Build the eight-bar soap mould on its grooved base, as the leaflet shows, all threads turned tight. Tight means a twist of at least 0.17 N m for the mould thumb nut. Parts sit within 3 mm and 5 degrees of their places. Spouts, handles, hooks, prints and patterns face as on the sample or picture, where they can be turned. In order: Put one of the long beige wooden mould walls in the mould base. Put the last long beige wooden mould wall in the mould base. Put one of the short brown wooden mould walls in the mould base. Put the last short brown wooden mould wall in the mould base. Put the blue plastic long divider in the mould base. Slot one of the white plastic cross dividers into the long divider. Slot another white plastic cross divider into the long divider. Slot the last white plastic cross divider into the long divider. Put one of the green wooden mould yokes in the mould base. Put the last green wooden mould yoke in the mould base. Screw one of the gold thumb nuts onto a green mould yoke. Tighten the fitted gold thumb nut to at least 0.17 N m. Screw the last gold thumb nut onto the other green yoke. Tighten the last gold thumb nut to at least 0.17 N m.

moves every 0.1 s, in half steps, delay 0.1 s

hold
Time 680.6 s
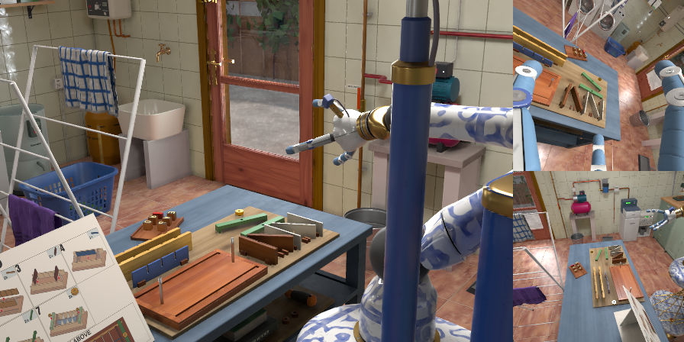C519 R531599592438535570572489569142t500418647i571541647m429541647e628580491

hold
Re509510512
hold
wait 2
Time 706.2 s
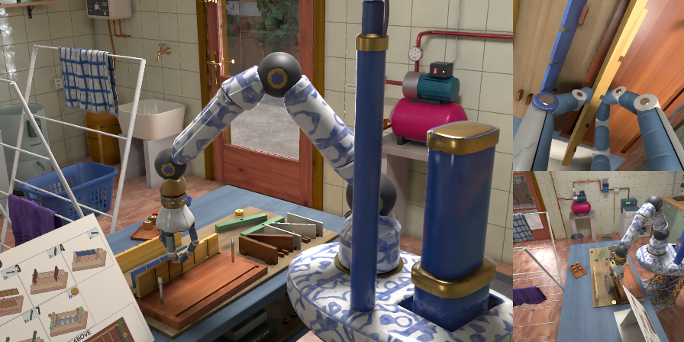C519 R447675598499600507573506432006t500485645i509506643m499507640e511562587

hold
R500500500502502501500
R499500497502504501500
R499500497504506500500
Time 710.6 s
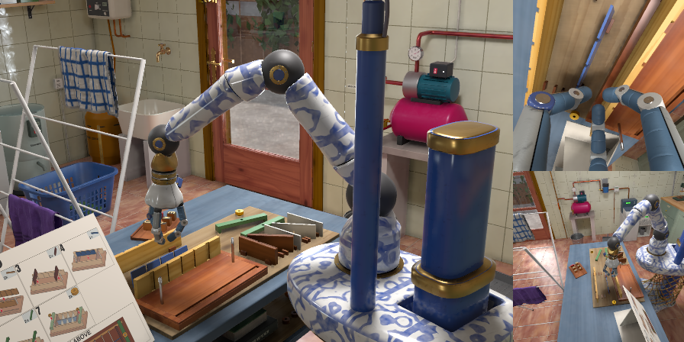C519 R437665606492600498571504430021t500480645i515508644m484509644e512562595

R431522567474494518500e465558574
R439526555479494518500e474560575
R453526543483496514500e484554569
R467524530487498511500e491546557
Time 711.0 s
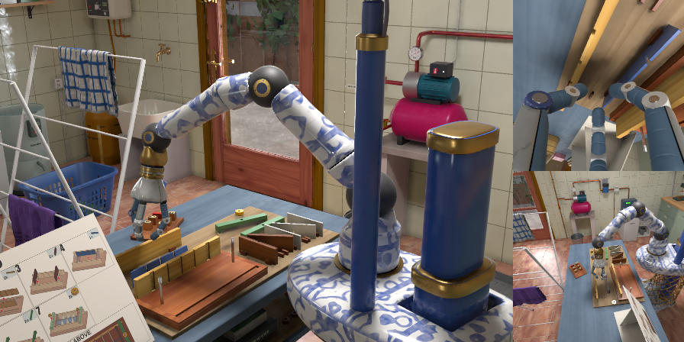C519 R422668618481596480575501434032t500476647i521512647m479512646e505574610

R481520517e497530537
R492516507e502516522
R497508501499500502500e501506510
hold
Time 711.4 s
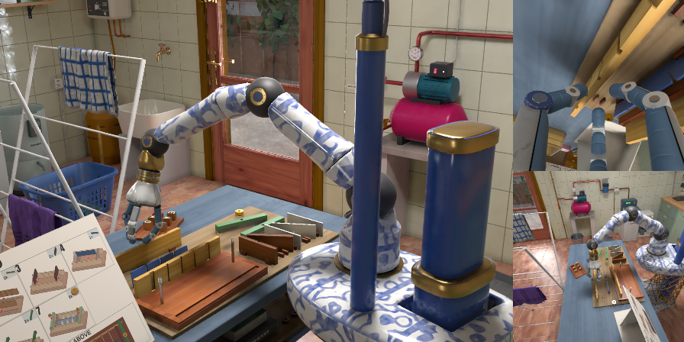C519 R417672623477594474576500434032t500476647i521512647m479512646e503581619

R500500500
hold
hold
R500506500
R500512500e501508510
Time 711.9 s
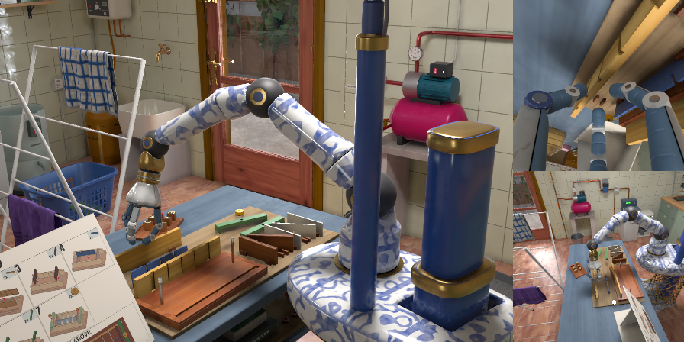C519 R417673623477594473576500435032t500476647i521512647m479512646e503582619

R500520500e502512517
R502526501e503514520
R501528498e502516517
R500526500t500503500i498499500m502499500e501516514
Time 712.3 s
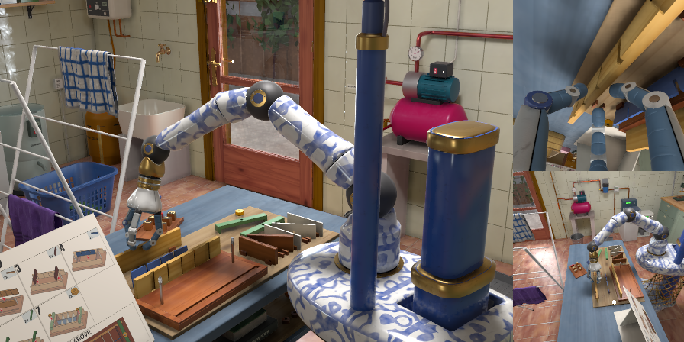C519 R417678623477594473576500434032t500476647i521512647m479512646e503584622

R500518500t500509500i493496500m507496500
R500512500t500506500i496498500m504498500
Rt500505498i494496498m506496498
Rt500502500i498499500m502499500
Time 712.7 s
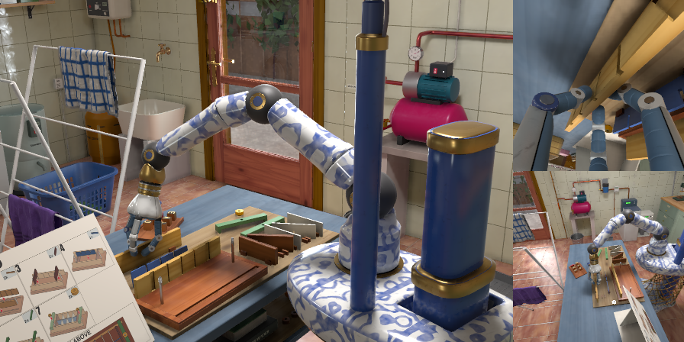C519 R417681623477594473576500435021t500482647i516510647m484509647e503587624

Rt500505500i496498500m504498500
Rt500499501
Ri499499500m504497500
Rt500505497i496496497m505496497
Rt500512495i490493494m510493494
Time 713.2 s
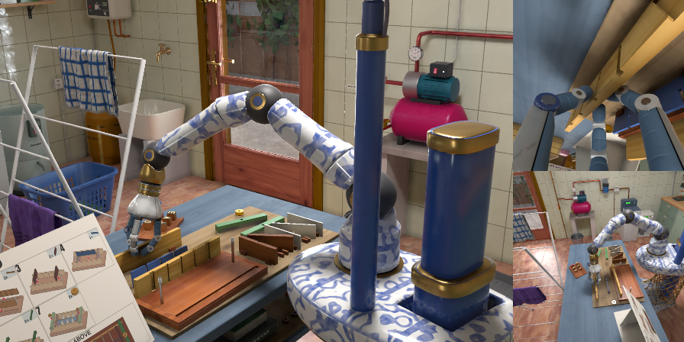C519 R417681623477594473576500435017t500482647i513508647m487508647e503587624

R500494500t500516493i485491491m514491491
R500486500i488492492m512491492
R500476500i492491494m508491494
R501470498t500514493i494491495
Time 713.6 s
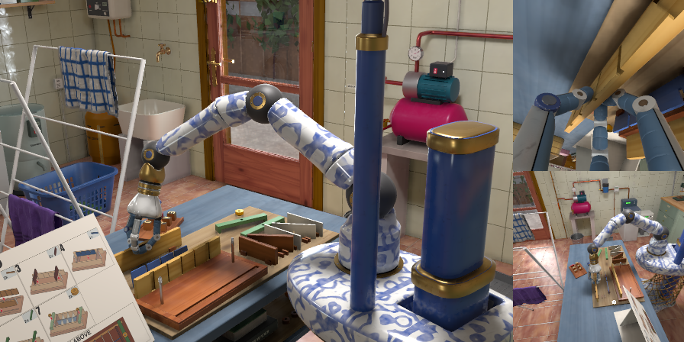C519 R417680623477594473576500435007t500485646i507507643m494507644e503586624

R503474499t500515493m506491495
R502480501
hold
Rt500514493i495491496m505490495
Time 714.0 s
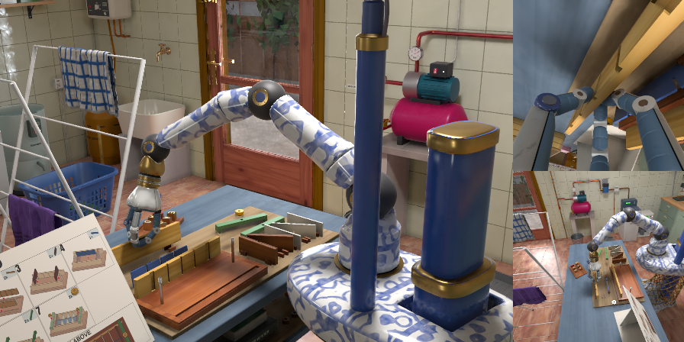C519 R417675623477594473576500434007t500485647i507507643m494507644e504584623

hold
hold
R505494496t500515492i496490495
R513488489502500501500
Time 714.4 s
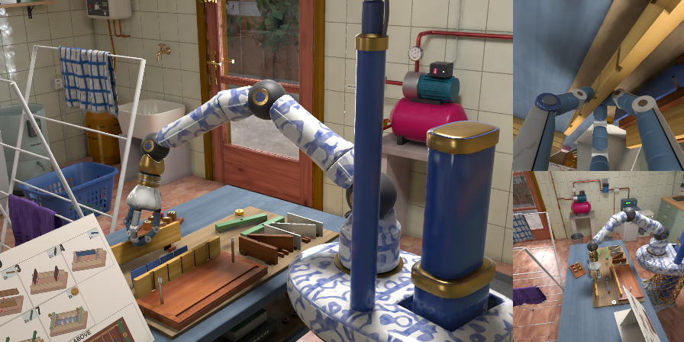C519 R417675623477594473576500435007t500484647i507507644m493507644e505584623

R526480478i496490496m504489495
R538472469
R554464457502498501500
R567458446
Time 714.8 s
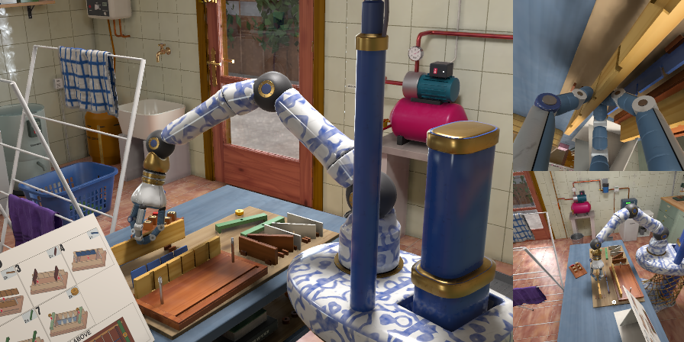C519 R422671618476594474575501434007t500484647i507506644m493506644e509577621

R576454437502500501500t500516492i497490496m503489496
R580454435503500499500
R582452436503498499500
R582452436t500514493i491493494m509493494
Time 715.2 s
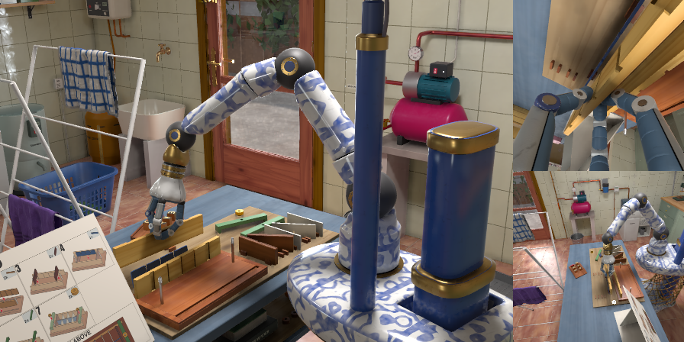C519 R437663606475594476576504435007t500484647i507506644m493506644e522562613

R581454433502498501500e575444427
R581454433
R581454433503500499500
R579458437
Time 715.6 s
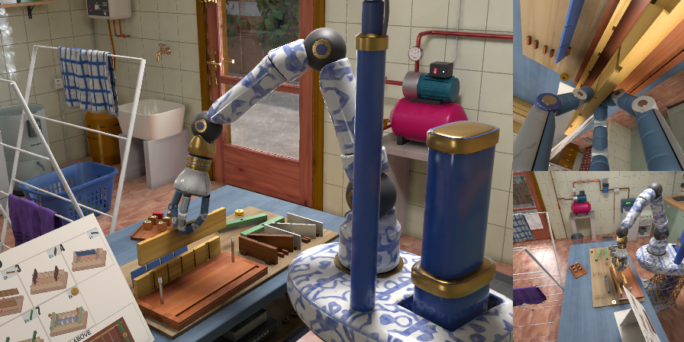C519 R454653593474594478576506435007t500484647i506507644m494507644e538550599

R569470442501498498500
R557486452501498498500
R543510464
R531532474
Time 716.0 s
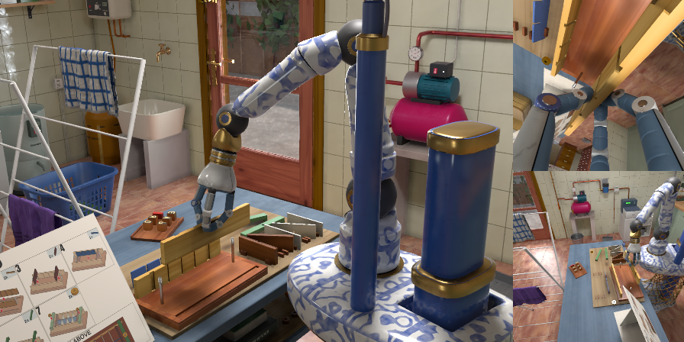C519 R469647581474594480576508435007t500484647i506507644m494507644e553545581

R515554485
R506568494
R500574500
R500572500
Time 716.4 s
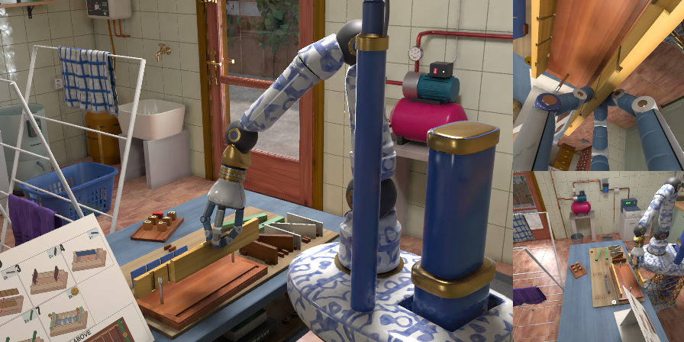C519 R473658578474594480576507436007t500484647i506507644m494507644e550546583

R498560499
R501548498502500501500
R500532500e473512531
R500520500
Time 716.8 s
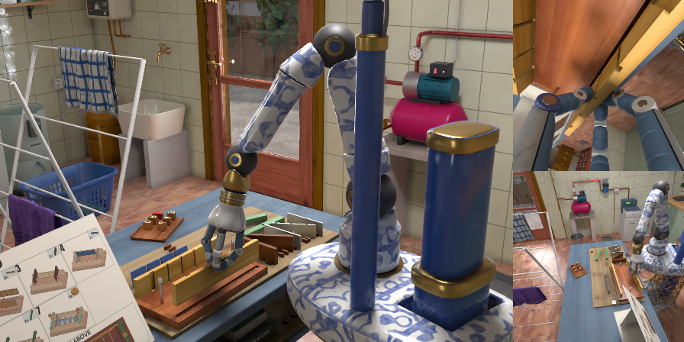C519 R473671577474594479576507436007t500484647i506507644m494507644e540549594

R500510500
hold
hold
hold
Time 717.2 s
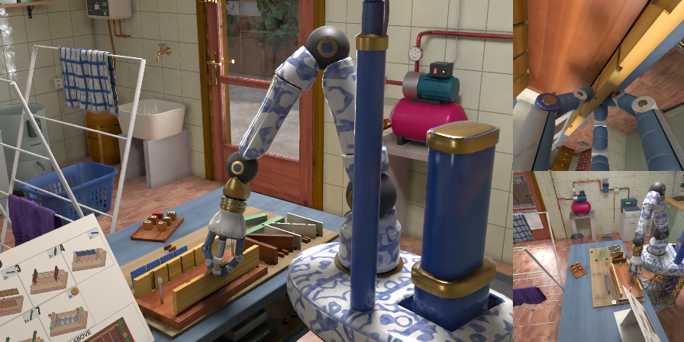C519 R473674577474594480576507436007t500484647i506507644m494507644e538550597

hold
R502500501
R501504503
R499508502503500499500
R500508500e492504507
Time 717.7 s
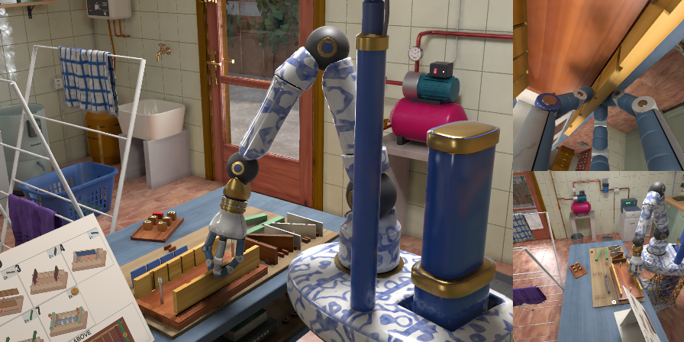C519 R473675578474595480576507436007t500484647i506507644m494507644e537550597

R500506500503500499500e493504508
R501506503e494504506
R500506500e494504503
R501508498e492504502
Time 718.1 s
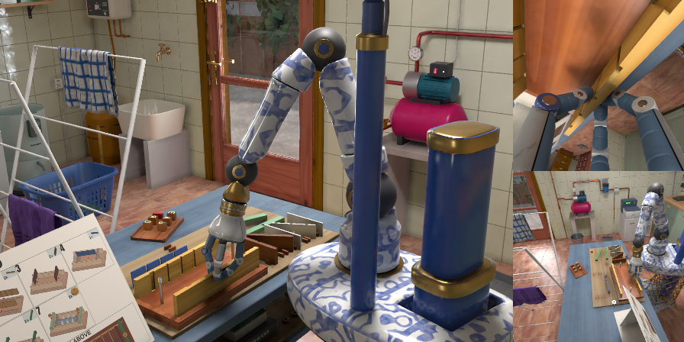C519 R473676578475595482576508436007t500484647i506507644m494507644e536551599

R500506500e493504501
R500504500e496502500
Re497502501
hold
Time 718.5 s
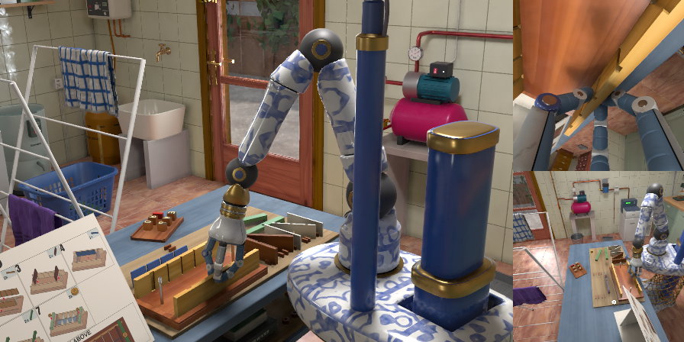C519 R473678578475595481576508436007t500485647i506507643m494507644e534552599

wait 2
R500500500t500507497i496496497m504496497
Rt500500499i499500500m501500500
Rt500499500i501500500m499500500
Rt500499500i502501500m499501500
Rt500498500i502501500m498501500
Rt500498500i503501500m497501500
Rt500494499i508503501m491503501
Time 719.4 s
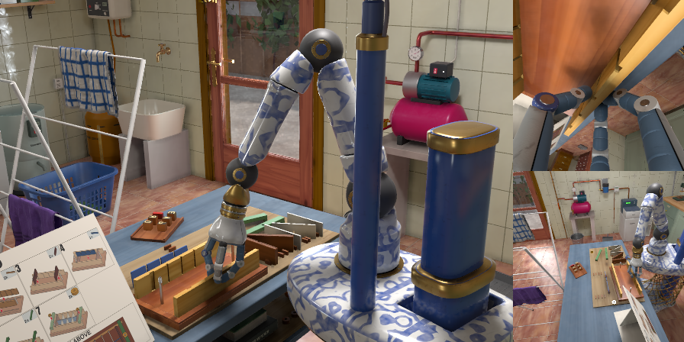C519 R473678578475595482576508436012t500482647i508509644m492509644e534552599

Rt500496500i509502502m491502502
Ri508502502m492502502
Ri505501502
Rm497501501
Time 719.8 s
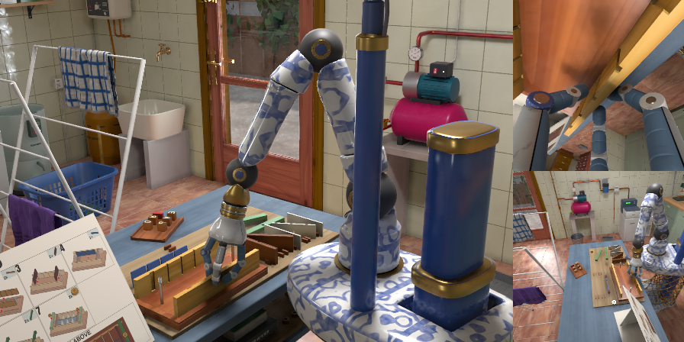C519 R473678578475595482576508436026t500477647i517511646m483511646e534552599

Ri502500501
hold
Ri501500500
hold
R500498500
R500494500
R500488500t500499500i502501500m498501500
R500478500
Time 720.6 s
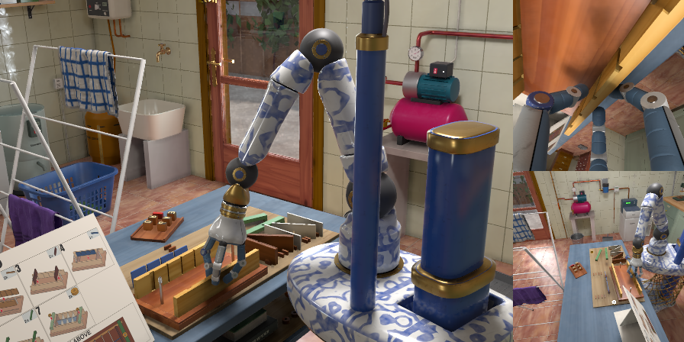C519 R473677578475595482576508436029t500477647i519511647m481511646e535551599

R501466503
R502456505m499500500
R504452514499504497500
R505456524498510495500
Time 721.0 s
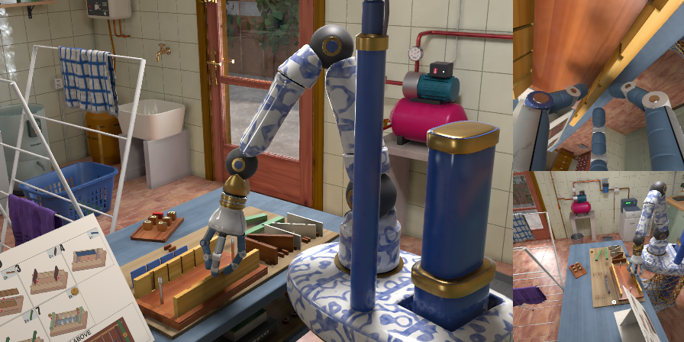C519 R473671578475595482576508436032t500476647i521512647m479512646e541549596

R509464537498516492500
R512476552499522490500
R518488565500528488500
R521496576500532488500
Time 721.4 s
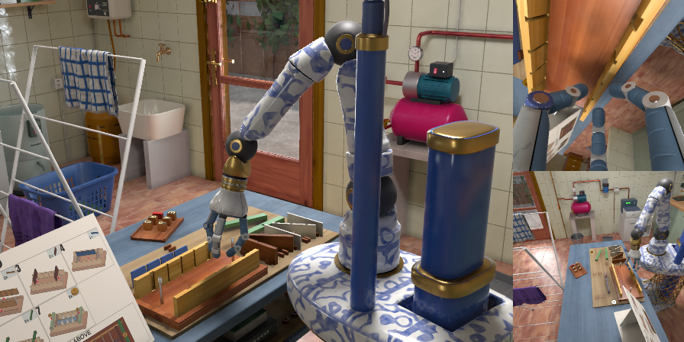C519 R475663586477596484569504428032t500476647i521512647m479512646e547547591

R528502580499534486500
R533504580501536487500
R537504581502536488500
R542502576502536488500
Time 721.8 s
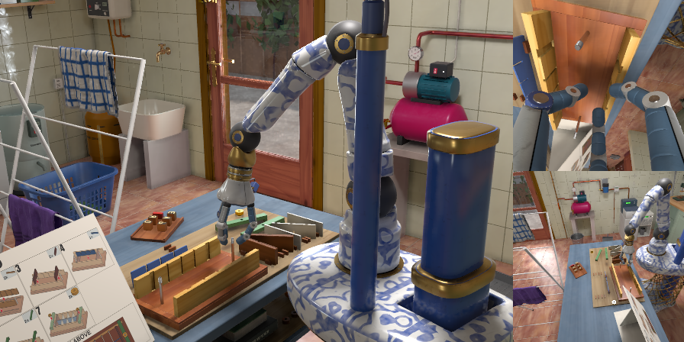C519 R480663602483598488550498413032t500476647i521512647m479512646e548547593

R546502574503536486500
R551502572505534487500
R555504570504534489500
R555504565504536489500
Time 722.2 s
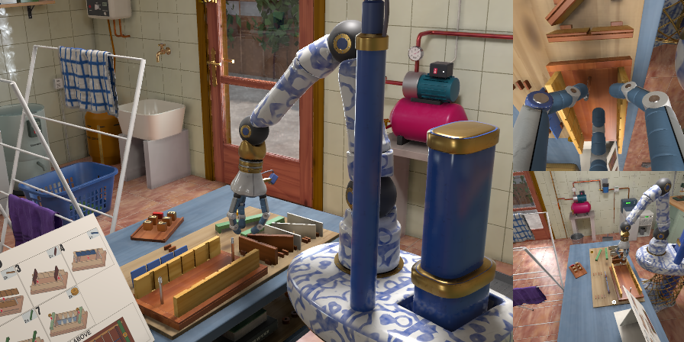C519 R490664618489599493526496403032t500476647i521512647m479512646e550547594

R552506563506536490500
R551508561506534490500
R544514552505528491500
R534522542504524493500
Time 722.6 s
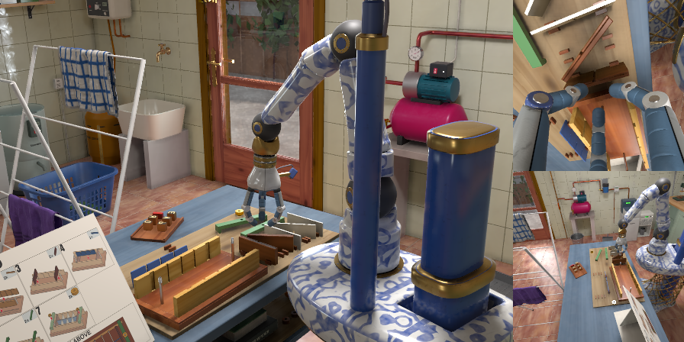C519 R501665632494600498500498400032t500476647i521512647m479512646e551547596

R525528530505518496500
R516530520505510496500
R509528509502506497500
R503522504
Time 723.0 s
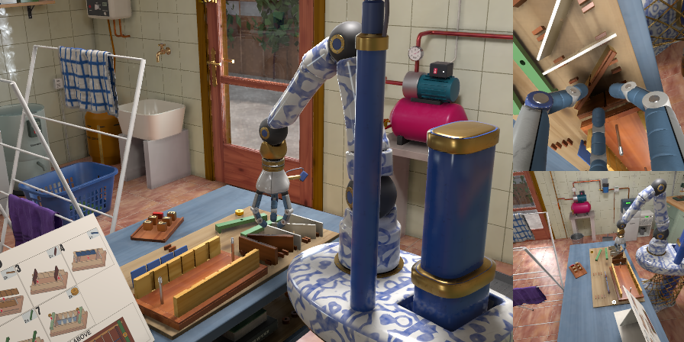C519 R507671639498600501487500401032t500476647i521512647m479512646e550549602

R500512500
hold
hold
R500500500
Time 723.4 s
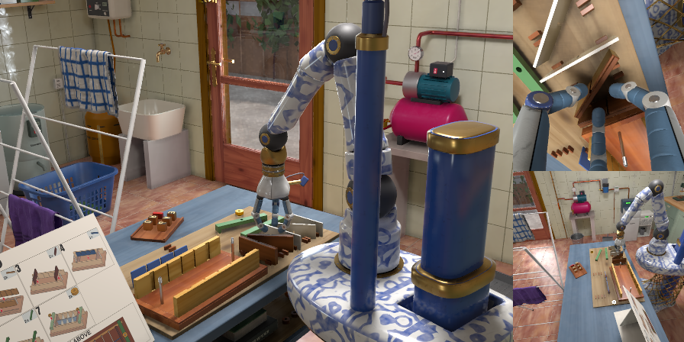C519 R507674639499600501486501401032t500476647i521512647m479512646e549549605

hold
R500504500
R498510499
R497518501500498500500
R497524501
R497528501
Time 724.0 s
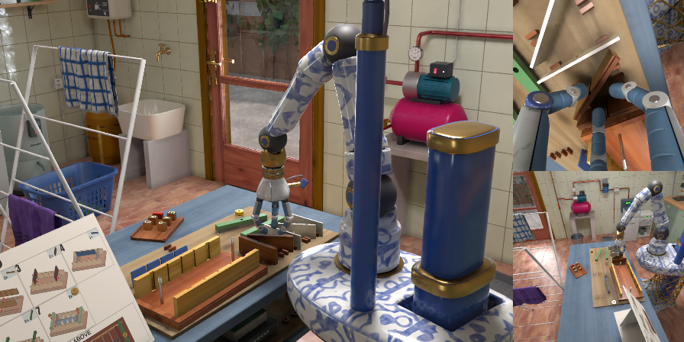C519 R507676639499600501486501401032t500476647i521512647m479512646e548550607

R500528500
R500522500t500507500i495497500m505497500
R500514500t500512500i490494500m509494500
R500508500t500504499i496498499m504498499
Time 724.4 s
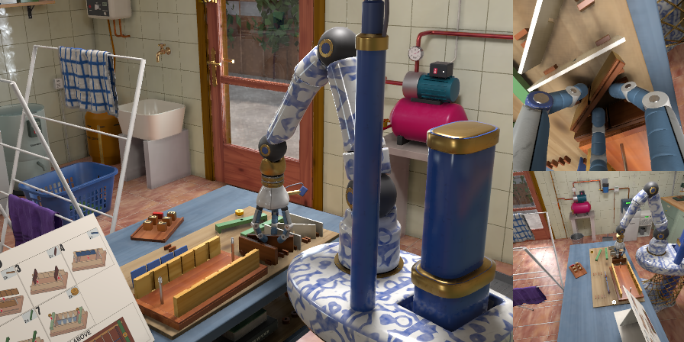C519 R506681639499600501487500401030t500477647i520512647m480512647e545552611

Rt500509495i488493494m512493494
Rt500515492i482489489m518489489
Rt500519490i480488487m520488487
Ri487489492m513489492
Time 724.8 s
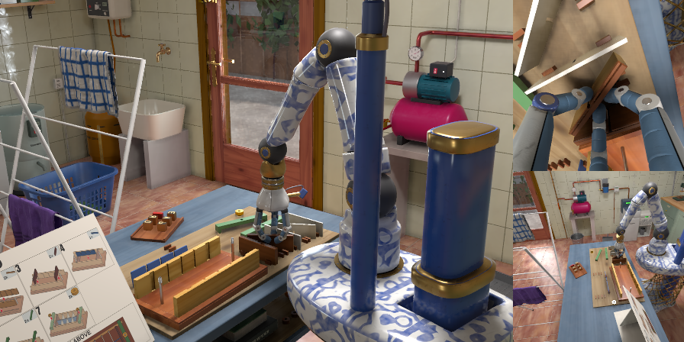C519 R506682639499600501487501401010t500484646i509507644m491507643e545553612

Rt500517491i488489491m512489491
hold
R500496500
R500492500
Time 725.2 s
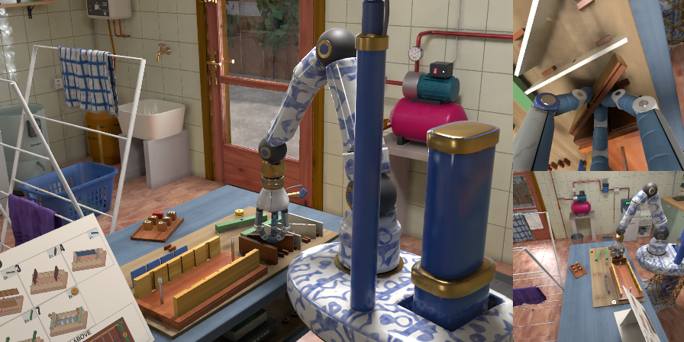C519 R506682639499600501487501401007t500485646i506507643m494507643e545553612

R500490500
R500488500
R500488500
R500488500
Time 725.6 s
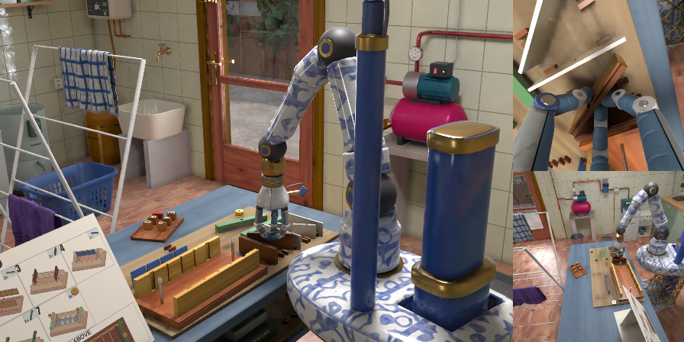C519 R506681639499600501487501401007t500485646i506507643m494507643e546552610

R500488500
R500488500
R500488500
R500488500
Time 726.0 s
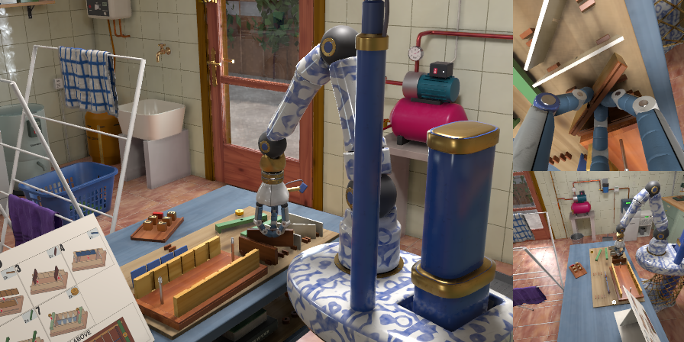C519 R506678639499600501487501401007t500485646i506507643m494507643e547551609

R500490500
hold
hold
hold
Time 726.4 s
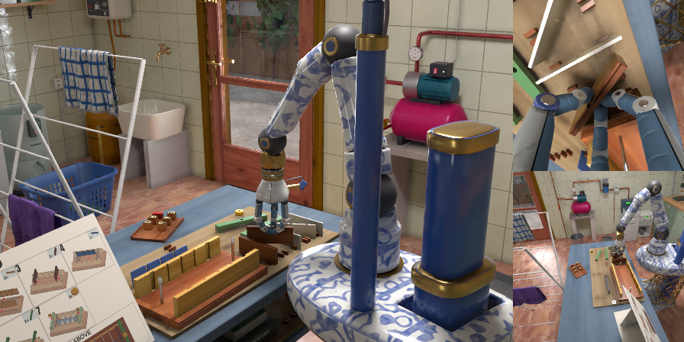C519 R506676639499600501487501401007t500485646i506507643m494507643e547550607

R500492500
R500484500
R500470500
R500460500
R499448497
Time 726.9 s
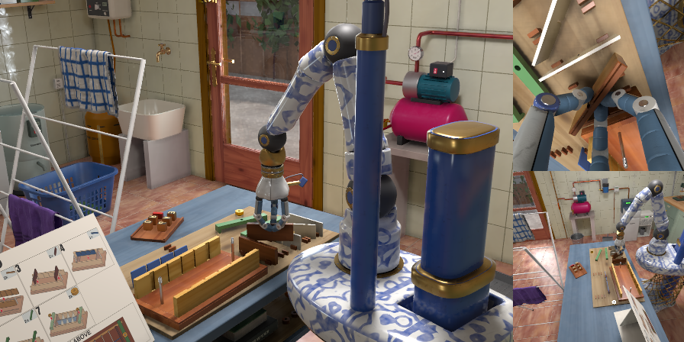C519 R506673639499600501486501401007t500485646i506507643m494507643e549549605

R495440493500502500500
R485440482500504500500
R474450469500506500500
R460466452500510500500
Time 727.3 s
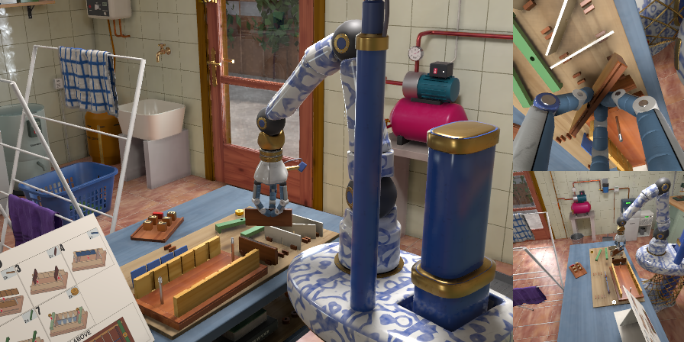C519 R505662637498600501485501401007t500485646i506507643m494507643e552547595

R448478441501514498500
R437488428501516498500
R430494420500518500500
R428498416502518501500
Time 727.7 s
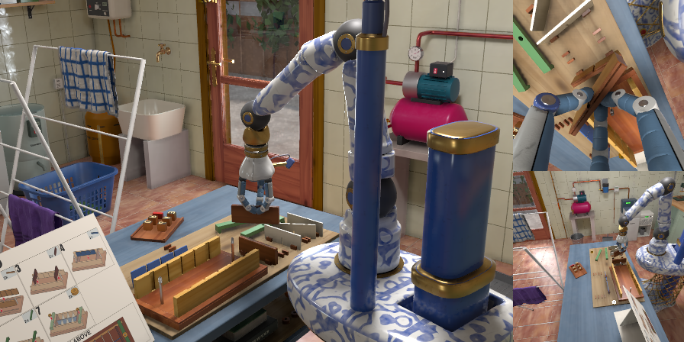C519 R495656625500600503476502403007t500485646i506507643m494507643e551546590

R425500417502518501500
R425500417500518500500
R427498418500520500500
R428498416502520501500
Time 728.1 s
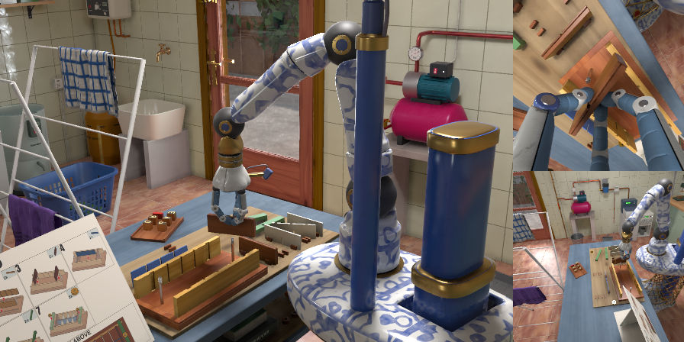C519 R480656608500600504464504407007t500485646i506507643m494507643e545547592

R428500416502518501500
R428500416502518501500
R427500418501520503500
R430502420501518503500
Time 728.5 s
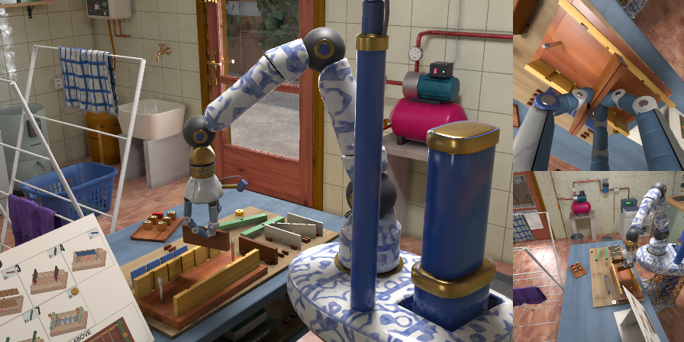C519 R465656590501600506451506413007t500485646i506507643m494507643e533551595

R435506424502516501500
R444514436502514501500
R455524450501512503500
R470528467501508503500
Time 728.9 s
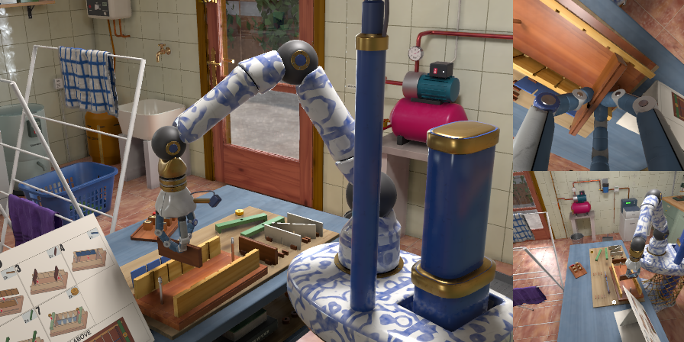C519 R451657574502600507441507419007t500485646i506507643m494507643e518558593

R483528481499504502500
R493524492
R497518496
hold
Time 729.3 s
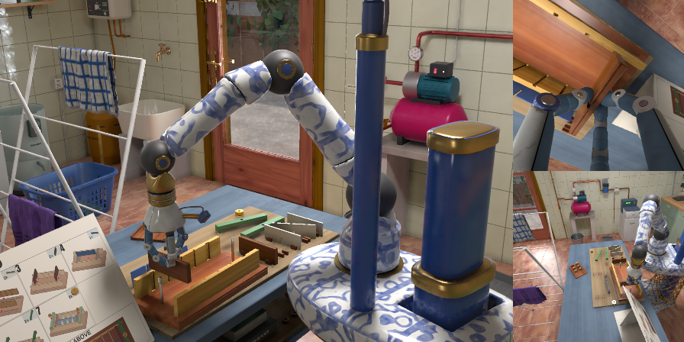C519 R446663569501600507438507422007t500485646i506507643m494507643e512562592

hold
hold
R502500501
hold
hold
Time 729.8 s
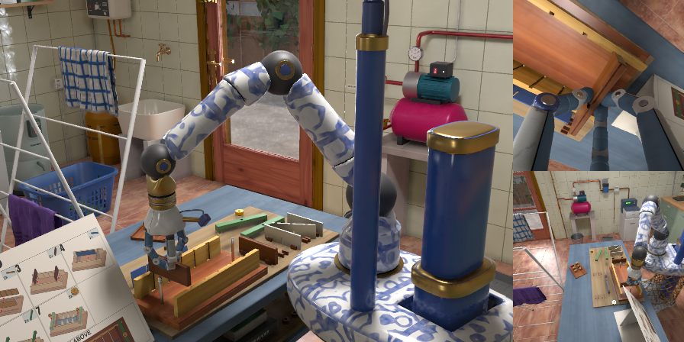C519 R447664569501600507438506422007t500485646i506507643m494507643e511562592

R499502502
R499504502
R499506502
R500506500
R500508500
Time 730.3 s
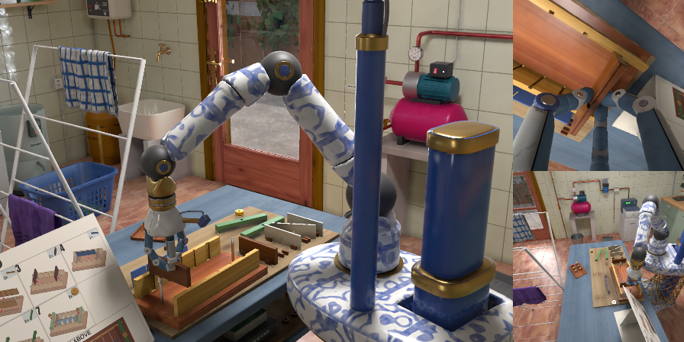C519 R446665570501600507438506422007t500485646i506507643m494507643e511562592

R500508500
R500506500
R502504501
hold
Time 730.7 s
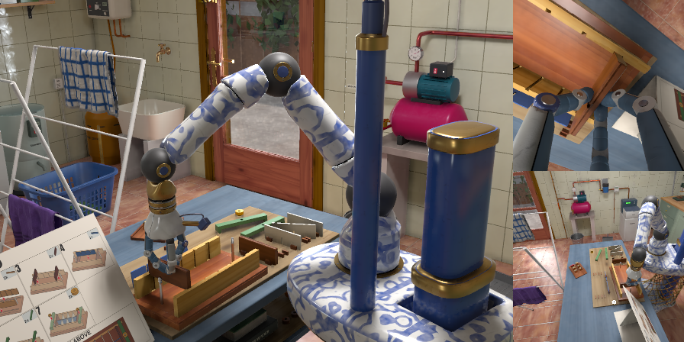C519 R446667569501600507438506422007t500485646i506507643m494507643e510563592

hold
hold
R500502500
R500506500
R502514501
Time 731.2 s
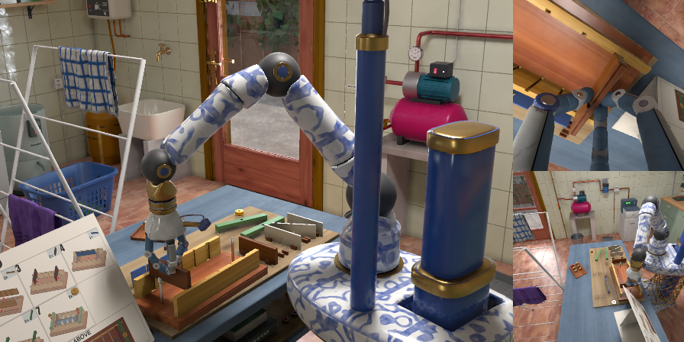C519 R446667570501600507438506422007t500485646i506507643m494507643e510563592

R502520501
R500524500
R499524502
R500524500
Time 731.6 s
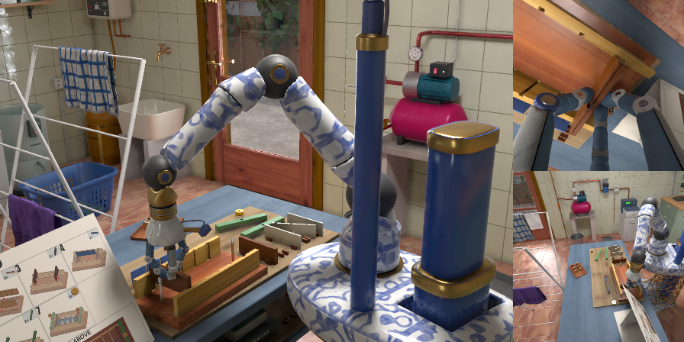C519 R446671570501600507438506422007t500485646i506507643m494507643e508564592

R502524501
R502520501
R500516500
R500510500
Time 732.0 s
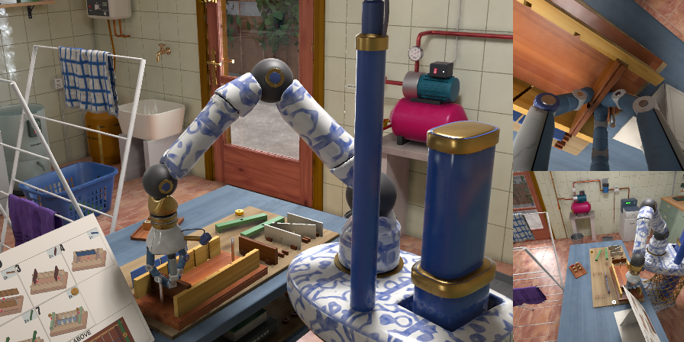C519 R446676570501600507438506422007t500485646i506507643m494507643e506566592

R500506500
hold
hold
Rt500509496i494494496m506494496
Rt500501500i499500500m501500500
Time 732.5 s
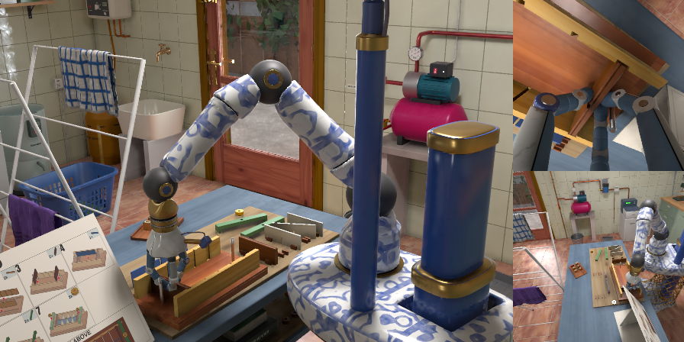C519 R446678570501600507438506422006t500485646i506507643m494507643e505567592

Rt500499500i501500500m499500500
Rt500498500i501501500m499501500
Ri502501500m498501500
Rt500498500i502501500m498501500
